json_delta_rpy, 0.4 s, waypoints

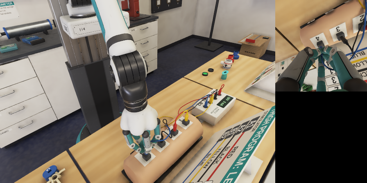R 746 -83 160, 13 5 -99, 92 35 14, 4, tips 0 -8 146, 11 -3 148, 5 9 147, -6 9 147, -11 -3 148. Base. Camera 1012 -244 581, -71 40 -58, 52 85 -6

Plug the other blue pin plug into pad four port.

{"arm": {"position": {"x": -0.6, "y": -0.1, "z": -12.6}, "rotation": {"roll": 0.0, "pitch": 0.2, "yaw": 0.0}, "grip": 0.00, "thumb": {"thumb_x": 0.0, "thumb_y": 6.1, "thumb_z": -3.1}, "index": {"index_x": -5.5, "index_y": 1.0, "index_z": -2.6}, "middle": {"middle_x": -8.0, "middle_y": -13.0, "middle_z": -8.0}, "ring": {"ring_x": 8.0, "ring_y": -12.0, "ring_z": -8.0}, "little": {"little_x": 5.9, "little_y": 0.5, "little_z": -2.6}}, "base": {"forward": -0.1, "left": -0.2, "turn_left": 0.0}}
